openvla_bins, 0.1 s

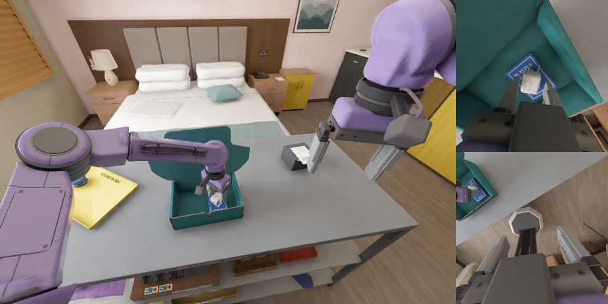R 210 28 321, 0 77 64, 98 11 -14, 94. L -40 165 654, 0 77 64, 78 40 -47, 47. Base. Camera 1422, 0 -77 -64

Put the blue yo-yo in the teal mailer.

128 128 128 128 128 128 255 126 115 117 128 127 127 127 128 128 128
